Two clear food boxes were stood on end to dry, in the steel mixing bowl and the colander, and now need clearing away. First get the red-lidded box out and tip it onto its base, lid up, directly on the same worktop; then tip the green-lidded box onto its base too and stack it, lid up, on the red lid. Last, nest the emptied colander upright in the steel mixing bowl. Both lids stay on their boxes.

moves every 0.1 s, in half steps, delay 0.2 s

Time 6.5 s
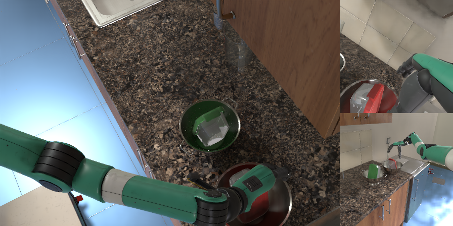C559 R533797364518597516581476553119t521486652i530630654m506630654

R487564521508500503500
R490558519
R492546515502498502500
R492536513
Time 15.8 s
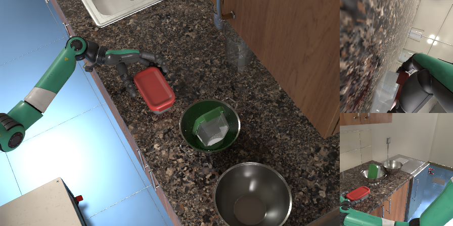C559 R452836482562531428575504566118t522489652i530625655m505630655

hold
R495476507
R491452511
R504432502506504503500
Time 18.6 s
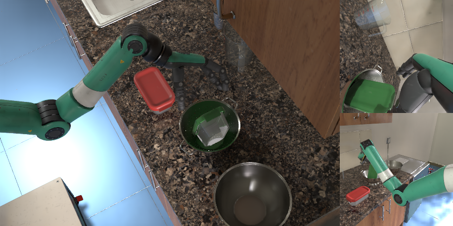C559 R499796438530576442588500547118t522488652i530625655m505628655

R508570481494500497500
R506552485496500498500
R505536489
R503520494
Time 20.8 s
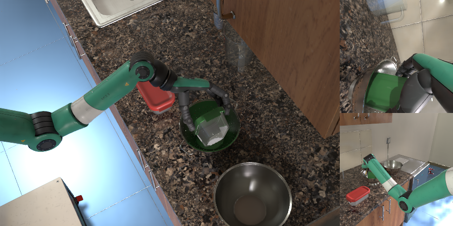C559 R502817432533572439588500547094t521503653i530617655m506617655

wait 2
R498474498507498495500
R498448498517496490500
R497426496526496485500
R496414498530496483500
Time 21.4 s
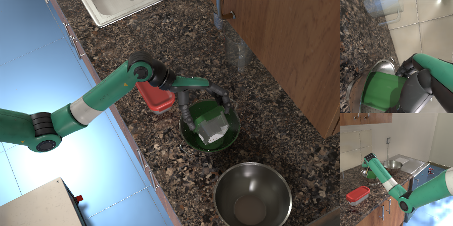C559 R502813432535573442588495548092t522503653i530616655m506616655

R490414501532496484500
R483422506534494486500
R474436513533492490500
R465448522533490494500
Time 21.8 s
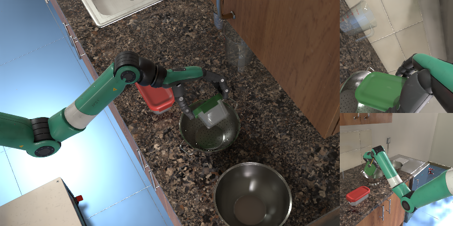C559 R501795433546580462584474547092t522503653i530616655m506616655

R454466533534488498500
R447480540534486502500
R442492545533486508500
R440498547533486514500
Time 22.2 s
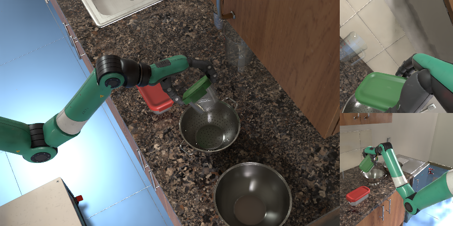C559 R492785440552585488579458545092t522503653i530616655m506616655

R440502547530486518500
R444502548528486521500
R448506544525488527500
R453508541522488531500
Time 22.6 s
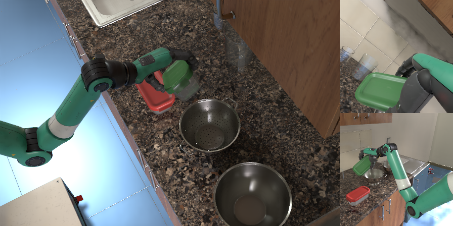C559 R478785451543589513578456543092t522503653i530616655m506616655

R459514537520488533500
R466522532518490534500
R473532527516492534500
R479540522514494534500
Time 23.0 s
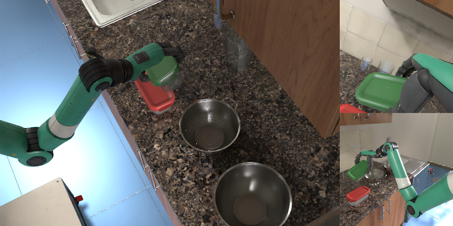C559 R467787461521593531583467544092t522503653i530616655m506616655

R486548516514494536500
R490554513514494534500
R495554507510496531500
R498550502509498527500
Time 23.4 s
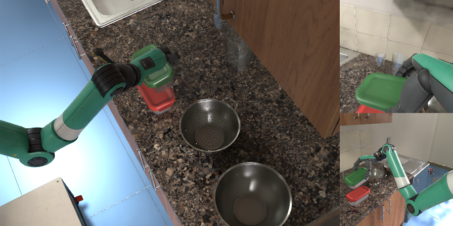C559 R462797466494591541588485545092t522503653i530616655m506616655

R502540500508498521500
R502530500504498515500
R502514500501500506500
hold
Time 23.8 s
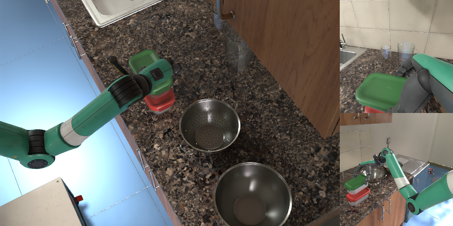C559 R461807467476585547588499547092t522503653i530616655m506616655

hold
R500514500502502500500
R500526500504502502500
R502526498504502502500
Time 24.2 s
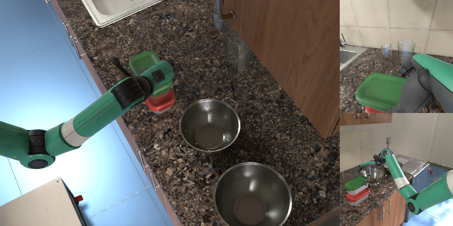C559 R461808467475585547588500547092t522503653i530616655m506616655

R502520498t499518500i499489501
R500520500
R500518500
R500510500
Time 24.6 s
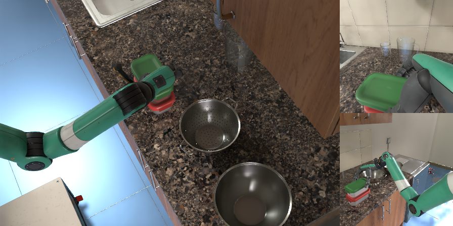C559 R461814467475583549589500546092t521503653i530616655m506616655

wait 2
Rt500509501i500495501m500496500
Rt499500500i500499500m500499500
Rt500499500i500501500m500501500
Rt500499500i500502500m500502500
Rt500498500i500502500m500503500
Rt500497500i500502500m500503500
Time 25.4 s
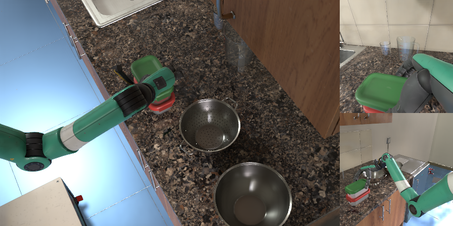C559 R461815467475583549589500546095t521501653i530617655m506617654

Rt500490500i500506500m500508500
Rt500490500i500509500
Ri500506500
Ri500501500
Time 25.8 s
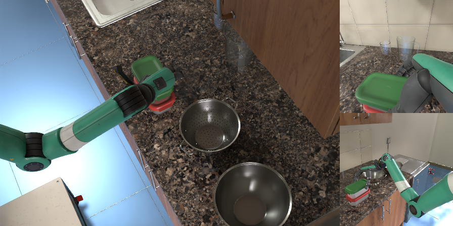C559 R461816467475583549589500546104t521497654i530621655m506621655

hold
hold
R502472496
R505444489
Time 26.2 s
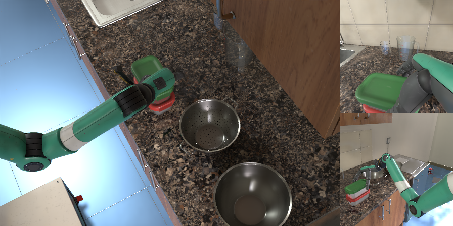C559 R461816467475583549589500546116t521490653i530626655m506626655

R507436477497506492500
R510442467496512481500t500504500i500498500m500497500
R509466461495514473500t500509500i500493500m500492500
R509492459494516469500t500512500i500489500m500488500
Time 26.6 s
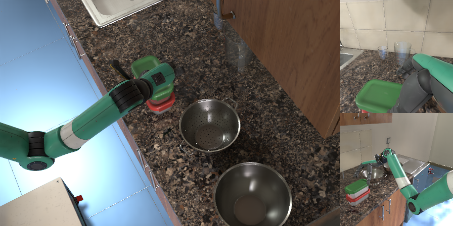C559 R463805463481585549590496543116t521490653i530626655m506626655

R507506461492518469500t500512500i500489500m500488500
R507508459489518471500t500512500i500490500m500488500
R509508457489520471500t500513500i500489500m500488500
R511510455487520470500t500513500i500490500m500488500
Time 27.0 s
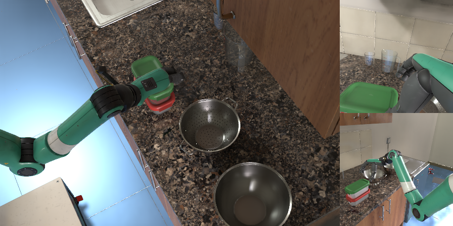C559 R466803454507589545592477531089t522504653i530614655m506613655

R512510453485522472500t500511500i500490500m500488500
R514510451483524476500t500510500i500489500m500488500
R514510451481524478500t500508500i500489500m500488500
R516512450480524480500t500508500i500488500m500494500
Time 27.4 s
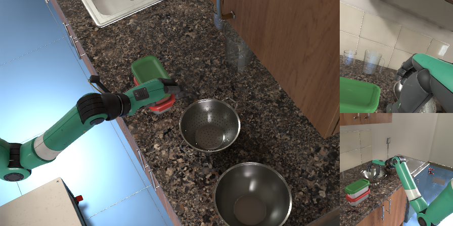C559 R470804443533589533589460520061t522518653i530601655m506598655

R516510454482522484500t500507500i500494500m500495500
R515510459483520488500t500502500i500494500m500496500
R512508469487516490500t500503500
R507506479491512493500i500496499m500499499
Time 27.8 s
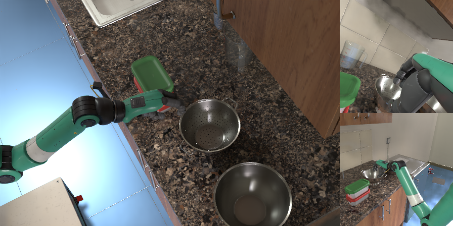C559 R474806431549586514586450511041t522528653i530589655m506589655

R503502490494506497500t500508498i500494498m500498499
Rt500501500i500499500m500499500
Ri500502500m500500501
R500500500
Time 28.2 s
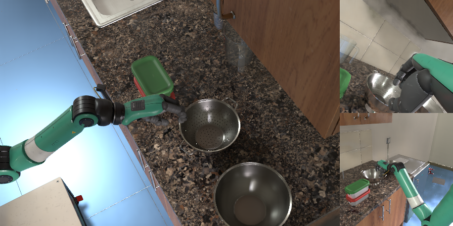C559 R475807427553585505585447508032t522532653i530583654m506586654

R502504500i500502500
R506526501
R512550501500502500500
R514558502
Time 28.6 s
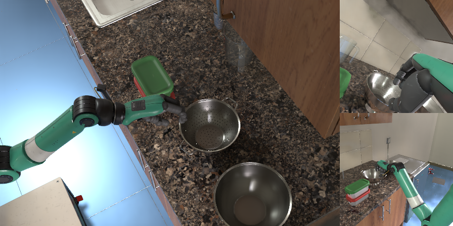C559 R476808427553585505585447508036t521530653i530586654m506586655

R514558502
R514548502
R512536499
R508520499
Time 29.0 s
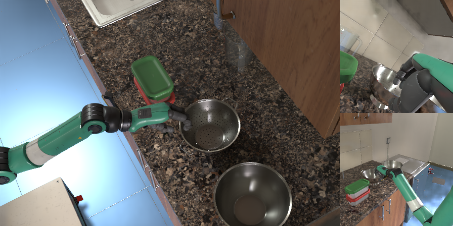C559 R479821427552585505585447507036t521530653i530586654m506586655

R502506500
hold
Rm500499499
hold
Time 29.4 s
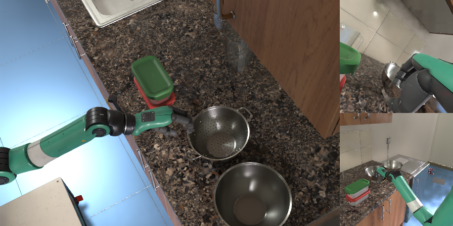C559 R480825427552585505585447507036t521530653i530586654m506587655

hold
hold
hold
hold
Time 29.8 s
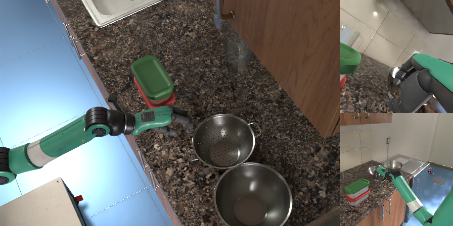C559 R480825427553585505585447507036t521530653i530586654m506586654

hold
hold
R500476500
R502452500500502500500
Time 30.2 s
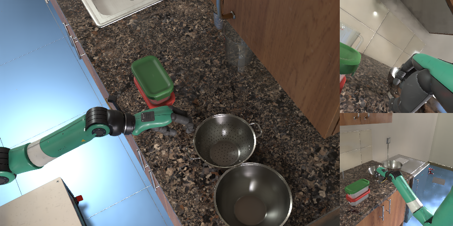C559 R480825427553585505585447507036t521530653i530586654m506586654

R508446501500512500500
R514454502500526500500
R518464500500532500500
R520476500498534500500
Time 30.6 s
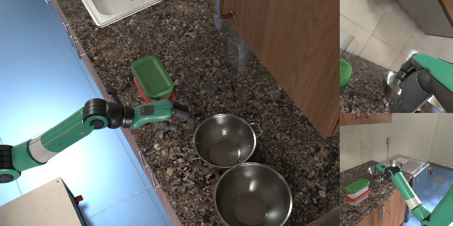C559 R481815427553585501585447501036t521530653i530586654m506586654

R520482500498534500500
R518484502500534500500
R516486500500530500500
R514488500498524500500
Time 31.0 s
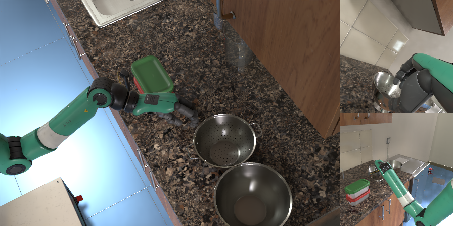C559 R486810426551585488582447480036t521530653i530586654m506586654

R512490501498518500500
R508492501498514500500
hold
R502498500500502500500
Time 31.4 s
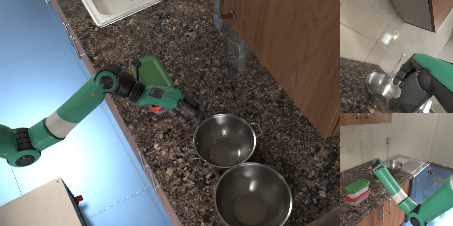C559 R488807426549585478577447465036t521530653i530586654m506586654

R500500500
hold
hold
hold
R506526499
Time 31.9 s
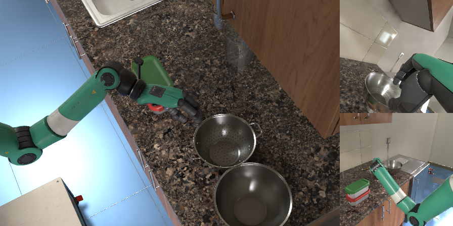C559 R489807426548585478577447464036t521530653i530586654m506586654

R512554497
R515564496
R515558494
R515550494
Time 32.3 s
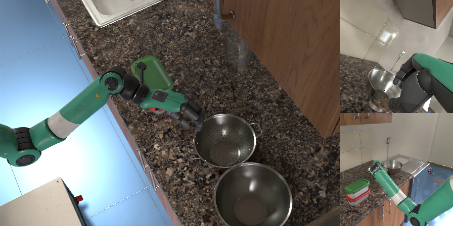C559 R490815426548585478577447464036t521530653i530586654m506586654

R513540495
R506522499
hold
hold
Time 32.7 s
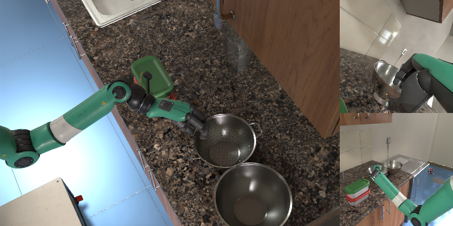C559 R493825425548585478577447464036t521530653i530586654m506586654

hold
Rt500505500i500496500m500496500
hold
Rt500505500i500496500m500496500
Rt500505500i500496500m500496500
Ri500496500m500496500
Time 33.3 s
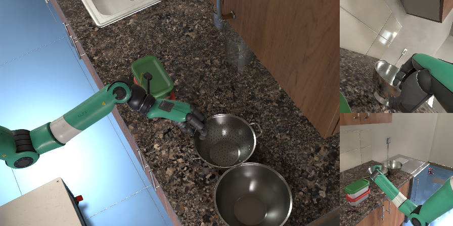C559 R493825425548585478577447464028t522534653i530583654m506582654

Rt500504500i500496500m500496500
Rt500504500i500496500m500496500
Rt500504500i500496500m500496500
Rt500505500i500496500m500496500
Rt499505500i500496500m500496500
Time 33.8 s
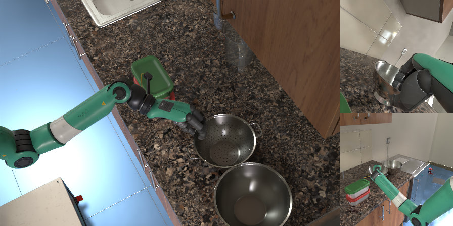C559 R493825425548585478577447464018t522539653i530578654m506577654

Rt499505500i500496500m500496500
Rt500505500i500495500m500495500
Rt500505500i500495500m500495500
Rt500505500i500495500m500495500
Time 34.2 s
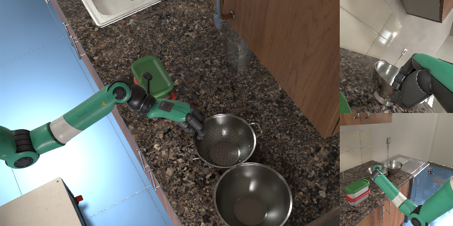C559 R493825425548585478577447464008t521545653i530573654m506573654

Rt500500499m500501500
Rt501511496i500494497m500497498
Rt503522491i500487494m500493496
Rt504530487i499482492m500489495
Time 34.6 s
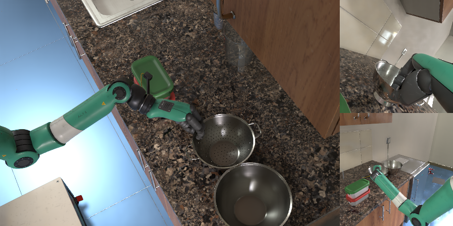C559 R493825425548585478577447464001t521547654i530569655m506569655

hold
hold
R500472502500498500500
R498444504
